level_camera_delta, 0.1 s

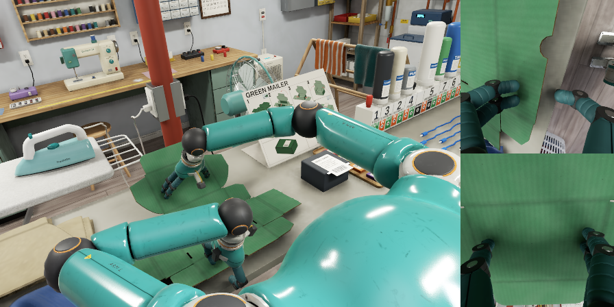R -193 584 855, -29 85 44, -84 0 -55, 126, tips 0 -75 146, 12 74 147, -12 74 147. L -76 651 558, -20 95 25, 59 32 -74, 46, tips 0 32 129, 12 -31 130, -12 -31 130. Base. Camera 674, -5 49 87, 100 9 0

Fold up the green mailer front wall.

Rt500500500i500500500m500500500 L496500507500500500501t500500500i500500500m500500500
